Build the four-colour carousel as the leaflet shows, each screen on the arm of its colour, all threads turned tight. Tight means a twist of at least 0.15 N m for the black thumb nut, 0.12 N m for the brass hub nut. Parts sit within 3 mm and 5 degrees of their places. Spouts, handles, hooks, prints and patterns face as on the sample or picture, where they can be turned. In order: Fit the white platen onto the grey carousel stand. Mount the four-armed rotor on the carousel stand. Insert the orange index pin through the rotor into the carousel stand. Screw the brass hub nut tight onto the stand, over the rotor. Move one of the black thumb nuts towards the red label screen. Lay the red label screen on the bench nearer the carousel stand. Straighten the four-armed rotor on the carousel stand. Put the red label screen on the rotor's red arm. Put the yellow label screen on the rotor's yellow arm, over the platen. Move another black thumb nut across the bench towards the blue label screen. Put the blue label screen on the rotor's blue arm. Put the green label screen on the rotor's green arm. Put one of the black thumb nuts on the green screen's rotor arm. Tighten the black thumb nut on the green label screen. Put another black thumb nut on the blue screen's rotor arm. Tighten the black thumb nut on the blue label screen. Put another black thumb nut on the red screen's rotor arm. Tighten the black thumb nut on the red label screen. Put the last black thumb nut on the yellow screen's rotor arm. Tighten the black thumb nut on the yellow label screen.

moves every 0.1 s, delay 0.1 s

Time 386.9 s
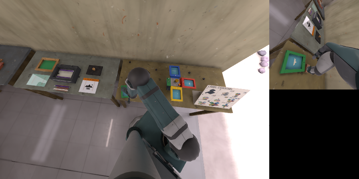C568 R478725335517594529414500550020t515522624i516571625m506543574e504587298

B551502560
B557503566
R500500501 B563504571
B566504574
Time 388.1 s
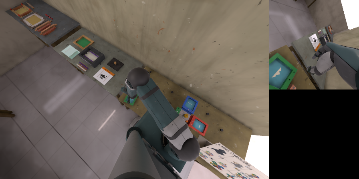C568 R477725334516594528413500550020t515522624i516571625m506543574e503586297

B509501507
R500500499
hold
hold
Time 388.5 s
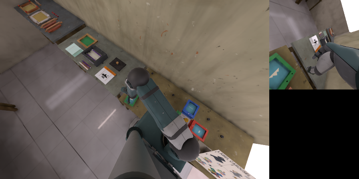C568 R477725334516594529413500550020t515522624i516571625m506543574e503587297

R501500501
hold
hold
hold
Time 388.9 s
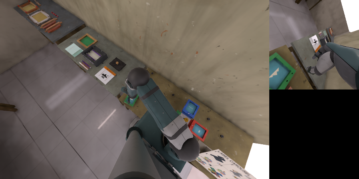C568 R477725335517594529414500550020t515522624i516571625m506543574e503587297

R500510500 B500500500
R500521501501499500500
R500532502
R500539501501499499500
